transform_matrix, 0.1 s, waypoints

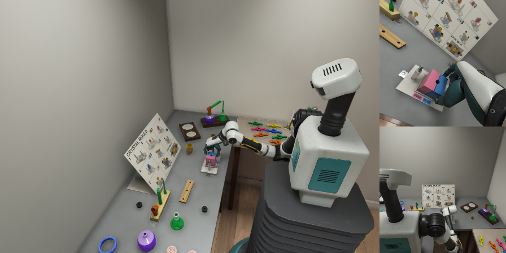R 444 -305 73, 1 2 -100, 100 -1 1, 35, tips 15 12 124, 15 79 125, 6 45 62, -10 43 56, -22 42 51. Base. Camera 287 700 974, 23 -79 -56, -97 -26 -3
matrix: 0.006 1.000 0.007 0.444 1.000 -0.006 0.016 -0.305 0.016 0.007 -1.000 0.073; gripper: 0.035; thumb: 0.015 0.012 0.124; index: 0.015 0.079 0.125; middle: 0.006 0.045 0.062; ring: -0.010 0.043 0.056; little: -0.022 0.042 0.051
base: 0.000 0.000 0.000

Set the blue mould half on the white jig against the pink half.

matrix: 0.006 1.000 0.008 0.446 1.000 -0.006 0.016 -0.305 0.016 0.008 -1.000 0.082; gripper: 0.040; thumb: 0.015 0.009 0.124; index: 0.015 0.083 0.125; middle: 0.006 0.044 0.066; ring: -0.010 0.042 0.058; little: -0.022 0.041 0.052
